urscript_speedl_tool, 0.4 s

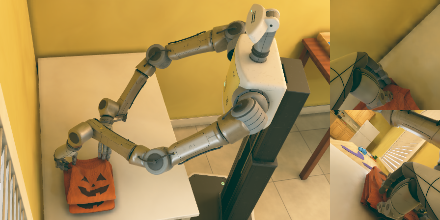R -91 1525 1118, -6 83 -56, 6 -56 -83, 19, tips 16 33 134, 26 68 135, 7 69 135, -11 67 132. L -242 1511 1055, 26 97 2, 96 -26 7, 16, tips 16 -36 134, 25 -68 136, 7 -68 135, -11 -67 131. Base. Camera 2365, 9 72 68, 99 -12 0

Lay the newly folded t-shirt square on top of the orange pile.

speedl(in_tool([-0.002, 0.003, -0.002, -0.01, 0.03, 0.00]), a=5) # right
rq_move(201) # right
set_thumb([0.002, 0.010, -0.001]) # right
set_index([0.000, 0.000, 0.000]) # right
set_middle([-0.001, -0.004, -0.001]) # right
set_ring([0.000, 0.000, 0.000]) # right
speedl(in_tool([0.000, 0.001, -0.006, -0.01, -0.02, 0.01]), a=5) # left
rq_move(199) # left
set_thumb([0.002, -0.008, 0.000]) # left
set_index([0.000, 0.003, -0.002]) # left
set_middle([0.001, 0.006, 0.003]) # left
set_ring([0.000, -0.004, 0.003]) # left
set_base([0.000, 0.000, 0.000])
